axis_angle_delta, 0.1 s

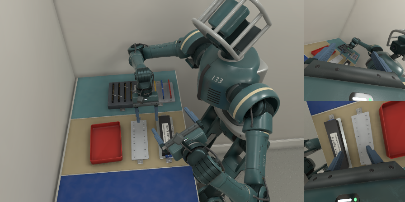R 371 -78 962, 9 31 -95, 95 -32 -1, 70. L 397 235 1264, 3 -100 -7, -95 -5 32, 110. Base. Camera 675 841 1996, -25 -68 -69, -92 38 -5

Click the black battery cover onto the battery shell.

right position: 0.0 0.0 0.0; rotation: -0.42 -0.83 -0.35 0.1
left position: 0.0 0.0 0.0
base: 0.0 0.0 0.0
